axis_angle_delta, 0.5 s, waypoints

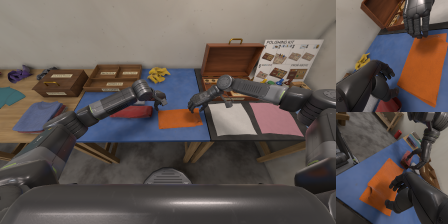R 465 -174 75, 7 0 -100, -12 99 -1, 34, tips 15 22 124, 21 71 126, 4 71 125, -13 72 121, -28 73 110. L 486 49 87, -4 5 -100, -84 54 6, 33, tips 15 -23 124, 21 -71 125, 4 -71 125, -12 -72 121, -28 -73 109. Base. Head 0 54. Camera 68 -2 624, 58 0 -82, 0 -100 0

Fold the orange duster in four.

right position: 3.8 2.5 0.4; rotation: -0.12 0.94 -0.33 3.1; thumb: 0.1 0.0 0.0; index: 0.0 0.0 0.0; middle: 0.0 0.0 0.0; ring: 0.0 0.0 0.0; little: 0.0 0.0 0.0
left position: -5.2 -1.0 0.5; rotation: -0.05 -0.10 -0.99 29.1; gripper: 3.4; thumb: 0.0 0.0 0.0; index: 0.0 0.0 0.0; middle: 0.0 0.0 0.0; ring: -0.1 0.0 0.0; little: 0.0 0.0 0.0
base: 0.0 0.0 0.0
